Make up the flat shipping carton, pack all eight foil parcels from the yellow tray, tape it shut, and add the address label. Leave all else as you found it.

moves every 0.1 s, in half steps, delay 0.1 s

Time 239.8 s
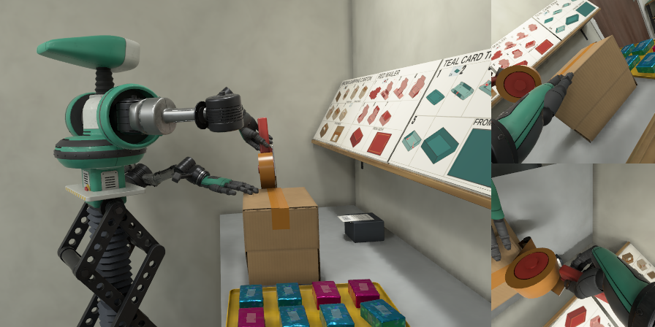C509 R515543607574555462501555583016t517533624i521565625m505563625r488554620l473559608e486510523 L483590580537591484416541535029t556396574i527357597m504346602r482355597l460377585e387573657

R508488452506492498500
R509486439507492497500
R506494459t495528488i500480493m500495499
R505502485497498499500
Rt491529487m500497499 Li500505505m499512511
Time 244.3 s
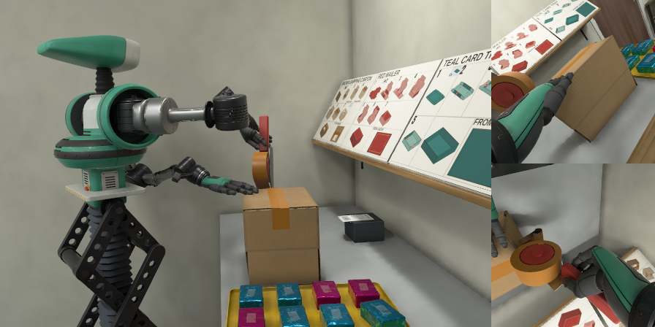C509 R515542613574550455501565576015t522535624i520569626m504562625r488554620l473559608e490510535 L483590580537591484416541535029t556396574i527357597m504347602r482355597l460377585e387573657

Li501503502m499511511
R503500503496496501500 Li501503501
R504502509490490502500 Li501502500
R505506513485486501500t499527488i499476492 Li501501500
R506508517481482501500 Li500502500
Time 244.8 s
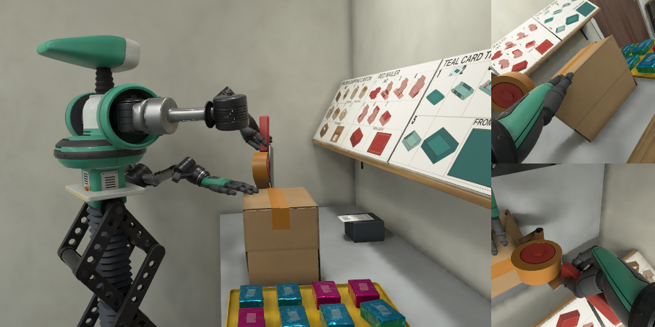C509 R515542614576548457498568573015t522535624i520569626m504561625r488554620l473559608e490510536 L483590580537591485416540535030t556396574i527357596m504346602r482355597l460377585e387573657

R507508519481480501500 Li500500499r500502503
R504506518480480499500
R504508518478482500500 Li500502503
R504510518478484500500t494525489m501496498 Li500503504r500502502
R502514516477486500500 Li500503504m499513512r500503503
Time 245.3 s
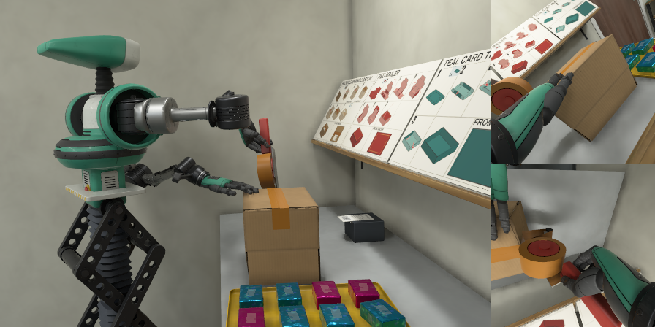C509 R517544619583541463486580558013t526536623i518570626m504560624r488554620l473559608e491510543 L483590580537592485416540535030t556396574i527356595m504346601r482354597l460377585e387573657

R495518515473492497500 Li500503504
R493520515475496496500
R494518513480498497500 Li500501502m499513512
R495512508484498497500
Li500502503r500503503
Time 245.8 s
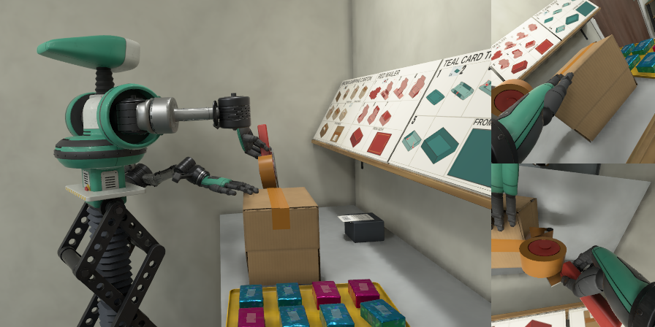C509 R516549622587531461485591539014t526536623i518570626m504560624r488554620l473559608e492511553 L483590580537591485416540535030t556396574i527356596m504346601r482355597l460377585e387573657

Lm499514513
Li499504505
Lr501503504
R500496500494498502500 Lm499514513
R502492499489494504500t493524489e500488506 Lm499514513
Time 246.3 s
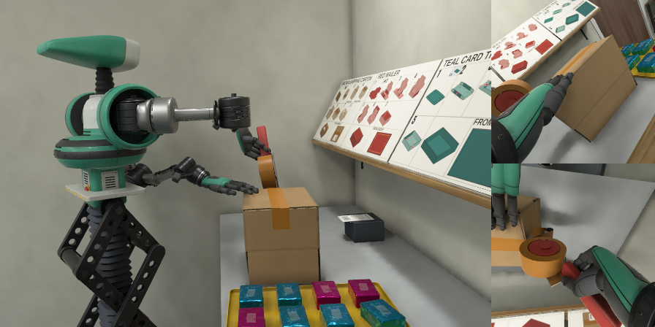C509 R516549623587530461486592538014t526536623i518570626m504560624r488554620l473559608e492511553 L483590580537591485416540535029t556396574i527356597m504347602r482355597l460377585e387573657

R502488499485492506500e500484506 Lm499514514
R502486499481490507500 Lr500502503
R500486496479490508500 Lm499514513
R500490489477492507500e498474507 Lr500503503
R502498482478496504500e498468505 Lr501506506
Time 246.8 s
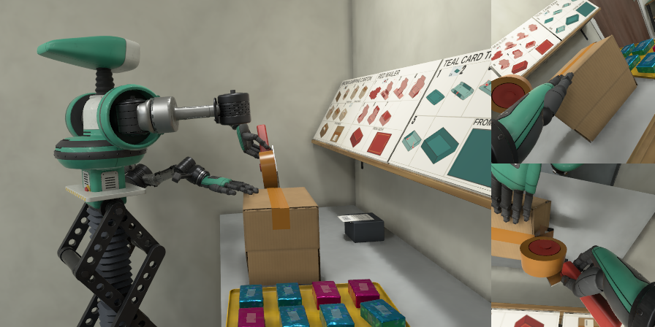C509 R516547622588530463478595524013t526537623i517570626m504560624r488554620l473559608e491508555 L483590580538591484416541535029t556396574i527357597m504347602r482355598l460377585e387573657

R502500482481500501500t492523490i502475492e498480507 Lr501505505
R501502485485500499500e499486503 Lm499513512r500501501
R501502491
Rt490523490i503476492 Lm499513512
R501502497496502501500 Lm499512512
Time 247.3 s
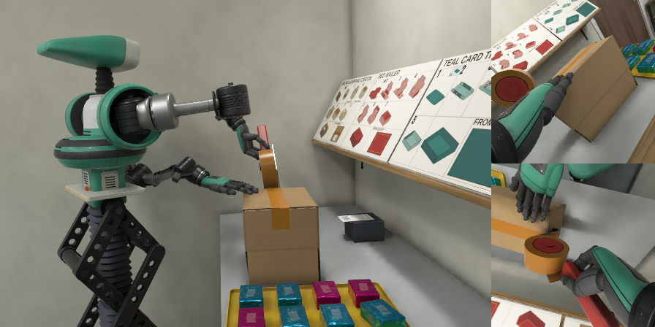C509 R516546618589525462477597510013t528537623i516570626m504559624r488554620l473559608e491503556 L483590580538591484416541535029t556396574i527357597m504347602r482355598l460377585e387572657

hold
Rt488522491i504476493 Li499503503
R499496515500502500500 L499510509
R500486547506508500500e493478543 L497492514504496509500i499503503e507498502
R500486562517518500500e490478553 L495474521502492506500r500502501e505500507
